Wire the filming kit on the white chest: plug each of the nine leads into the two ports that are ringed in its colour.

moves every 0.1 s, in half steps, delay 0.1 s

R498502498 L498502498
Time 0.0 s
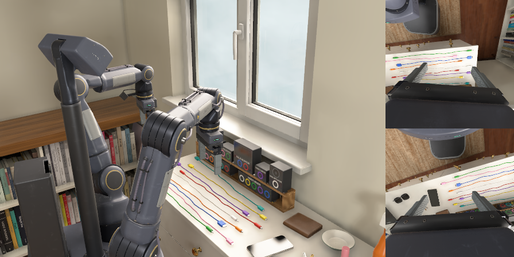C523 R512659545500600500462500593110e483598472 L450660632500600500462500593110e397599575

B500504502
B500514506
L498502500 B500527512
B499541518
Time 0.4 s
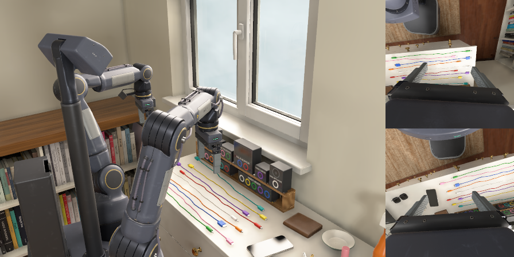C523 R509659550500600500461500592110e481598478 L446659637500600500460500592110e393599580

B498550522
B498559525
B498563528
B498564528
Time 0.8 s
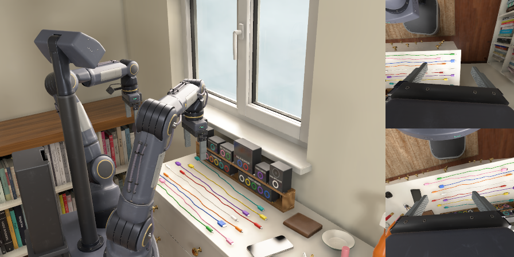C523 R496659579500600500454500589110e473598504 L427660660500600500454500589110e378599599

B498562527
B499555524
B499547521
B499536516
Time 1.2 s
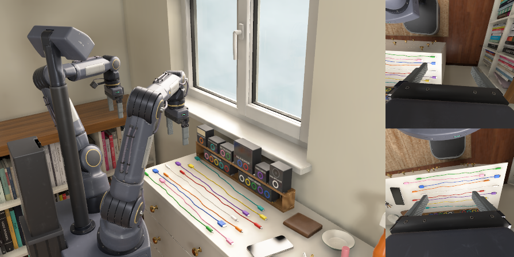C523 R480659606500600500448500585110e463598529 L405660683500600499448500585110e362599617

B499523510
B500511505
R502502494
hold
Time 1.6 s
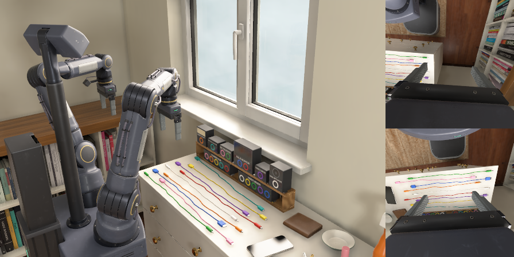C523 R476659612500600500446500584110e460598535 L400660687500600500446500584110e357599622

hold
hold
hold
hold
